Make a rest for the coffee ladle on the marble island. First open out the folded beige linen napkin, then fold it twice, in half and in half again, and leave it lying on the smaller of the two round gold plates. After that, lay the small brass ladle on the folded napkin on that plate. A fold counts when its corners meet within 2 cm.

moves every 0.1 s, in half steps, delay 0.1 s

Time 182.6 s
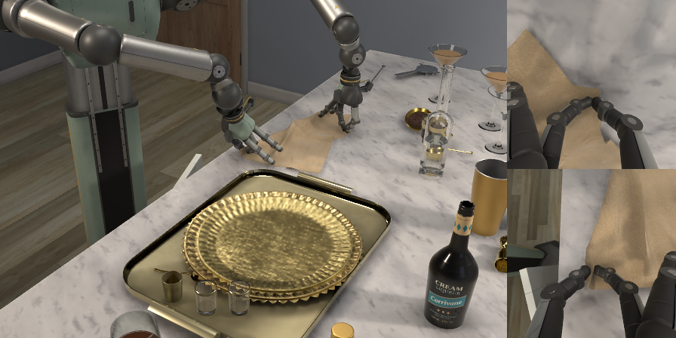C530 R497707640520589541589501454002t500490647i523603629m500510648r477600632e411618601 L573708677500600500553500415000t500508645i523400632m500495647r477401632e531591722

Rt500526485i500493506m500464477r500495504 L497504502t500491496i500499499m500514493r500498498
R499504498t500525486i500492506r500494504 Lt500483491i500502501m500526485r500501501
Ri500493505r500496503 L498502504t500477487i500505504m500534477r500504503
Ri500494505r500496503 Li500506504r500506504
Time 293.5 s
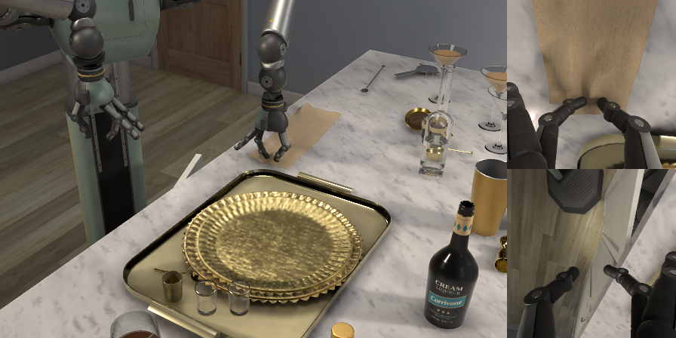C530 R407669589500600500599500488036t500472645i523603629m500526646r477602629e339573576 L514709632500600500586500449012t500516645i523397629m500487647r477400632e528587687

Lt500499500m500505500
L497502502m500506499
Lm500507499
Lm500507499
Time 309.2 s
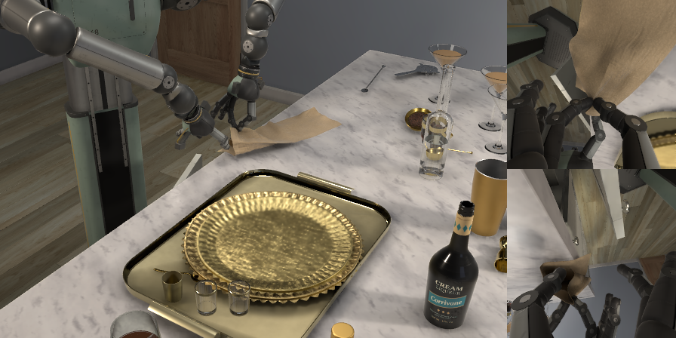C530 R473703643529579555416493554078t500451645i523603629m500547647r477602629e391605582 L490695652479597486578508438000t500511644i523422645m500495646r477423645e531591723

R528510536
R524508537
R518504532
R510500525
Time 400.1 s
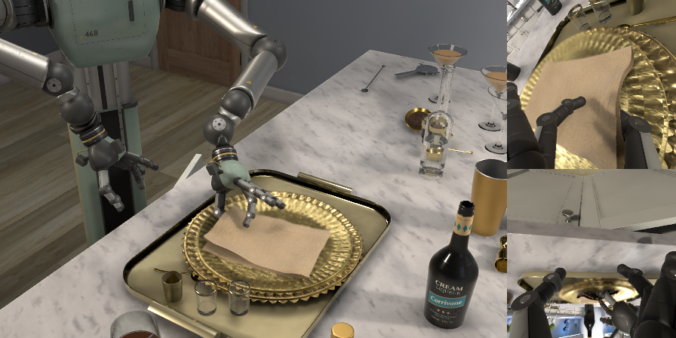C530 R429694558547587483535500594078t500451645i523603629m500547647r477602629e329596570 L494702540521566428414548519016t500518645i523397629m500484646r477398629e512645663

L481502508505500522500
L476500501504500525500e493500491
L472498497505500526500
L469498494507502528500
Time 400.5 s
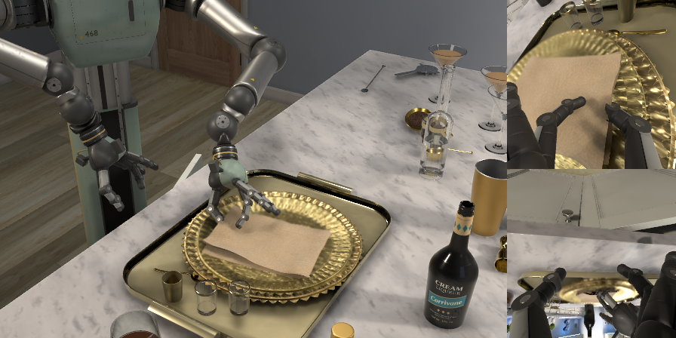C530 R429694558547587483535500594078t500451645i523603629m500547647r477602629e329596570 L489703540508571430407530520016t500518645i523397629m500484646r477398629e511645662

L471496495506502523500e480514485
L476492496504500515500e481518489
L483492498502500509500e485512491
L493494501
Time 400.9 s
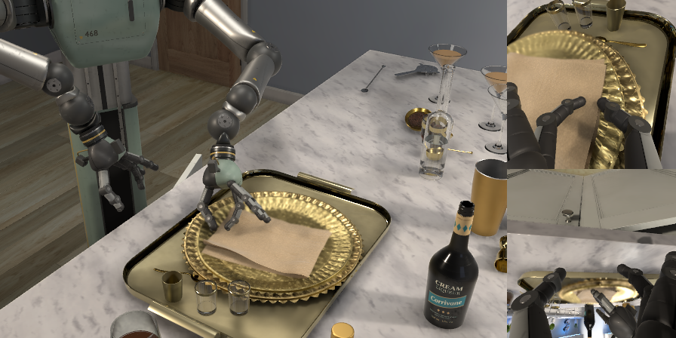C530 R429694558547587483535500594078t500451645i523603629m500547647r477602629e329596570 L484702538498574432404518521016t500518645i523397629m500484646r477398629e508648660

hold
hold
hold
L500480500t500504500m500496500
L501460502t500508500m500493500e498496494
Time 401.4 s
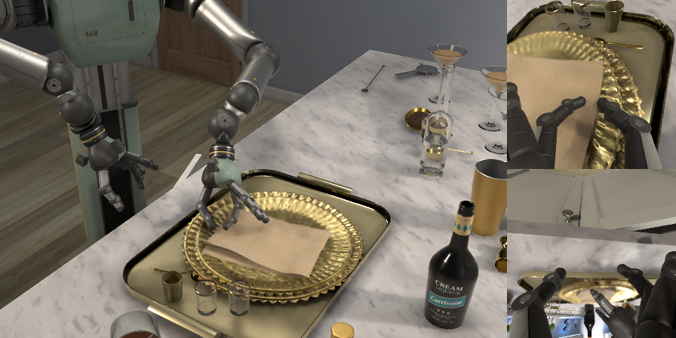C530 R429694558547587483535500594078t500451645i523603629m500547647r477602629e329596570 L484701538498574432404517521018t500518645i523397629m500483646r477398629e508648660

L504454512499500498500t500510500m500490500e501502502
L513458526499500496500t500512500m500489500e511502514
L526450546499498496500t500512500m500488500e526492530
L534444565499498496500t500512500m500488500e539484543
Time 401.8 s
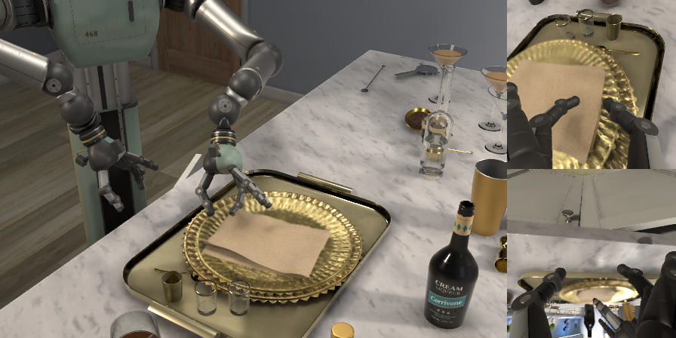C530 R429694558547587483535500594078t500451645i523603629m500547647r477602629e329596570 L487691543500573432404520520042t500530645i523397629m500471646r477398629e511648664

L538452580500496497500t500512500m500488500
L538466584t500512500m500488500
L530478571500496500500m500492500
L520486548
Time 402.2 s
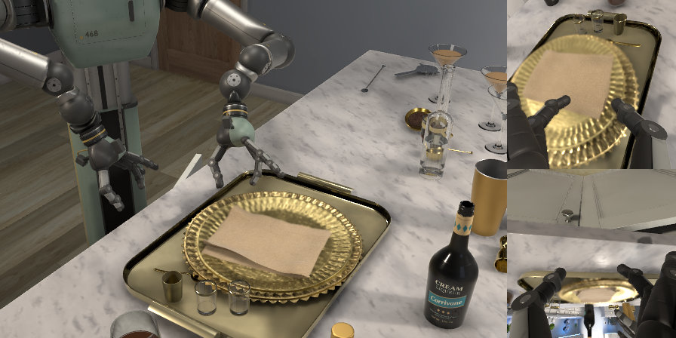C530 R429694558547587483535500594078t500451645i523603629m500547647r477602629e329596570 L495683560503573431404521518068t500543645i523397629m500457646r477398629e520646677

L509492524
hold
hold
hold
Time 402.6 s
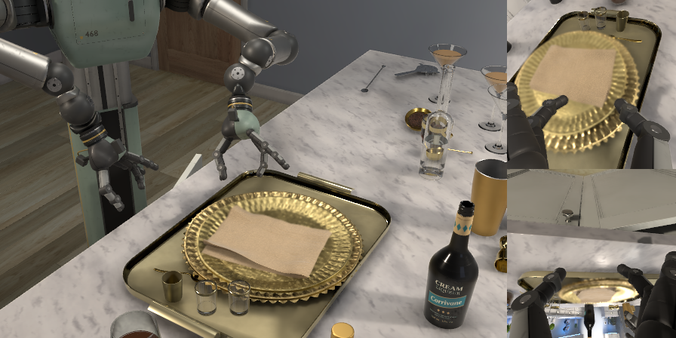C530 R429694558547587483535500594078t500451645i523603629m500547647r477602629e329596570 L496682562503573432404521517071t500545645i523397629m500456646r477398629e521645679

Rt500502500m500498500 L508488507501500502500
R501496502t500506500m500495500 L519474511501502504500
R513494494500502497500t500509500m500491500 L532460515502502509500
R530490486502502496500t500510500m500489500 L542452518501502512500
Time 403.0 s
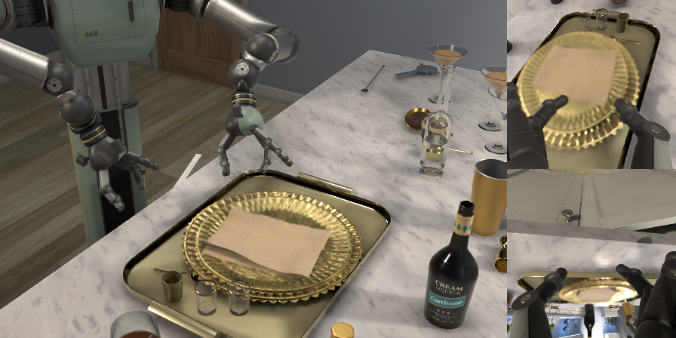C530 R430694558547586483535499594069t500456645i523603629m500543647r477602629e330596570 L500678564500574432403518518071t500545645i523397629m500456646r477398629e523643681

R549484474505504496500t500509500m500489500 L545448518503504513500
R565480466506506495500t500509500m500489500e558496495 L543450519503504513500e516466510
R576478461506506495500t500506500m500495500 L534458517503502510500
R579478461505506493500t500505500m500495500 L521472511502502506500
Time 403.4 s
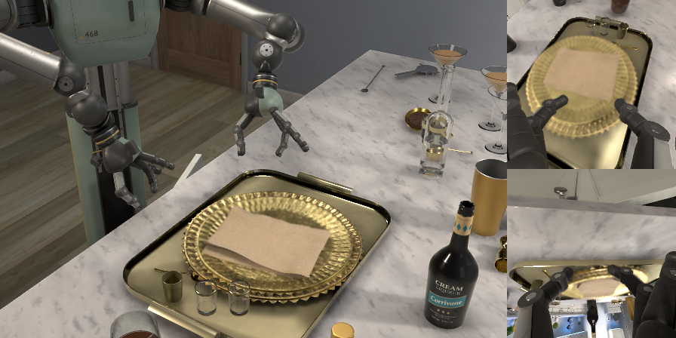C530 R444690550550585485538494592048t500465645i523603629m500531647r477602629e340595569 L509668568492574434403508521071t500545645i523397629m500456646r477398629e526636684

R581484461508506494500t500505500 L509484505
R583494463509504493500t500506499i500499501m500491498r500499501
R581502467508502494500t500501500i500500499m500499500r500501500
R573506470509500495500t500502500e579526509
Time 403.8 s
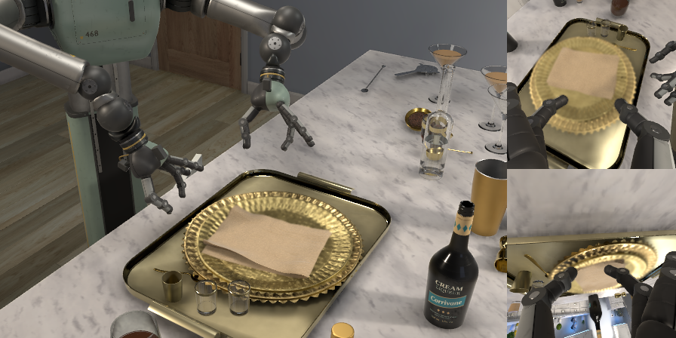C530 R462688542553584489541487590037t500470645i523602629m500525646r477603629e356600569 L510666568491575434403507521071t500545645i523397629m500456646r477398629e527635684

R555506479508500497500e564520510
R536502487t500501500i500502498e546514510
R516500495500500497500i500502498
hold
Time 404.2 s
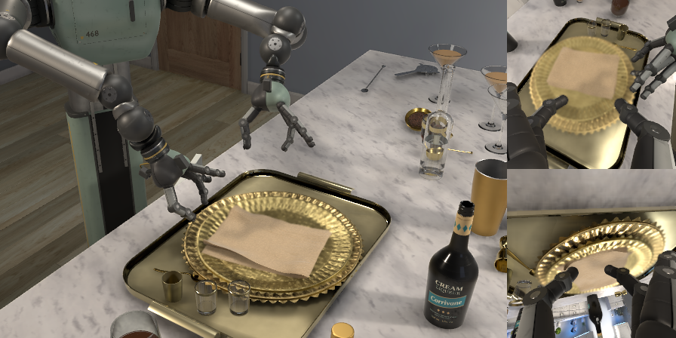C530 R472689539554584492540483590039t500470645i523599632m500528647r477602630e365602571 L510666568491575434403507521071t500545645i523397629m500456646r477398629e527635684

hold
Ri500502498
hold
hold
Ri500502498
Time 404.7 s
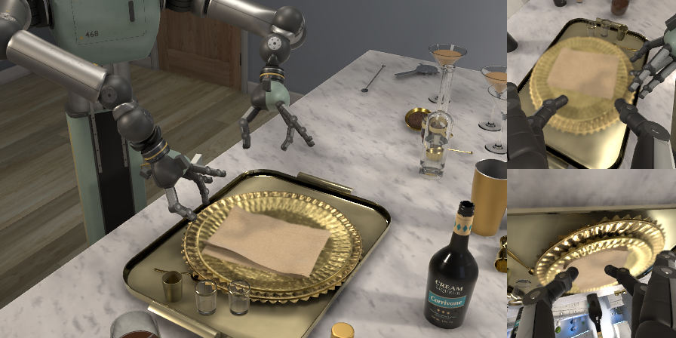C530 R472689538555583492540483590039t500470645i523597634m500528647r477602630e365603571 L510666568491575434403507521071t500545645i523397629m500456646r477398629e527635684

L496500501
Ri500503497
L496498501
Ri500505496
hold
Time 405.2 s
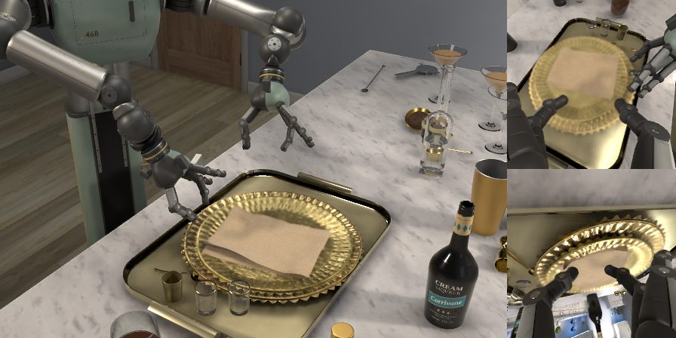C530 R472689538555583492540483590039t500470645i523596635m500528647r477602630e365603571 L510666568491575434403507521071t500545645i523397629m500456646r477398629e527635684

R502500493t500504500i500507494m500497500r500501499
R515504478500500497500t500505500m500495500
R529512459502498496500t500505500m500495500
R541518442503496495500t500505500m500495500
